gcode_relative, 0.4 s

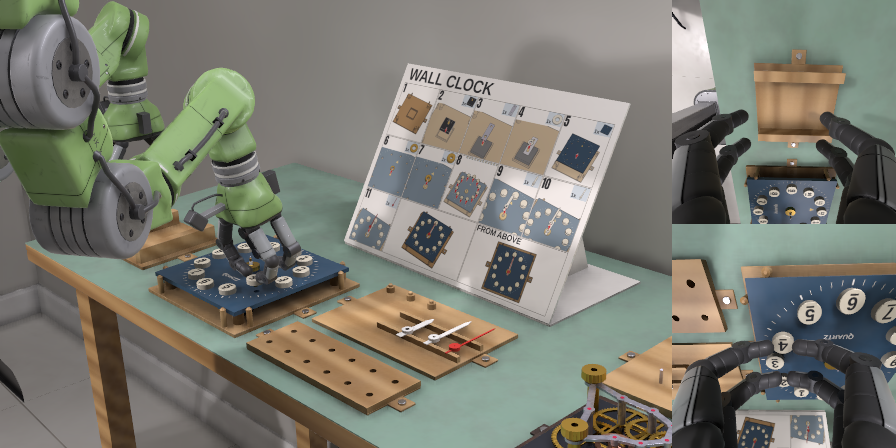R 428 -19 45, 19 -1 -98, -1 100 -1, 17, tips 19 -17 132, 18 16 132, -18 10 129, -18 -10 129. L 426 305 94, 0 0 -100, 100 0 0, 80, tips 18 48 147, 18 -48 147, -18 -48 146, -18 48 146. Base. Camera -297 -1075 588, 59 73 -35, 76 -64 -6

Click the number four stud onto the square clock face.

T1 G91 G1 X0.0 Y-0.3 Z-1.5 A0.0 B0.0 C0.0 S2.6
T1 M100 (thumb) 0.4 3.5 -2.5
T1 M100 (index) 0.0 -6.9 -4.7
T1 M100 (middle) 0.0 -6.2 -3.8
T1 M100 (ring) 0.0 5.3 -3.8
T2 G91 G1 X-0.1 Y-0.3 Z0.2 A0.0 B0.0 C0.0 S80.1
